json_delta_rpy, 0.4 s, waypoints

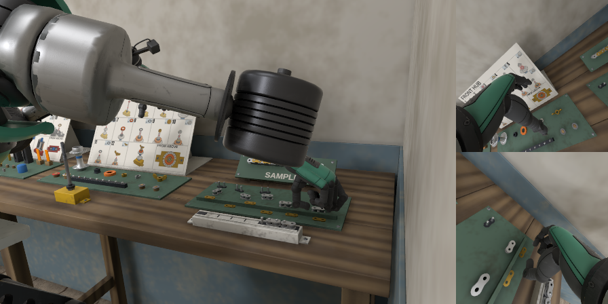R 478 -459 29, -1 0 -100, 7 -100 0, 18, tips 16 24 107, 17 70 108, 6 44 74, -10 40 66, -21 39 60. L 590 24 223, 0 0 -100, -100 0 0, 96, tips 15 12 123, 21 -106 124, 4 -106 125, -13 -107 122, -28 -104 102. Base. Camera -210 -598 370, 86 43 -28, 43 -90 -6

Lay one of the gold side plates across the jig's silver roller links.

{"right": {"position": {"x": 8.8, "y": -1.1, "z": -22.5}, "rotation": {"roll": -0.2, "pitch": -0.2, "yaw": -3.2}, "grip": 0.20, "thumb": {"thumb_x": 0.5, "thumb_y": 0.2, "thumb_z": -0.3}, "index": {"index_x": 0.0, "index_y": 0.1, "index_z": -0.3}, "middle": {"middle_x": 0.0, "middle_y": 0.0, "middle_z": 0.1}, "ring": {"ring_x": 0.0, "ring_y": 0.0, "ring_z": -0.1}, "little": {"little_x": 0.2, "little_y": -0.1, "little_z": 0.1}}, "left": {"position": {"x": -0.3, "y": 0.1, "z": 0.1}}, "base": {"forward": -0.1, "left": 0.0, "turn_left": 0.0}}
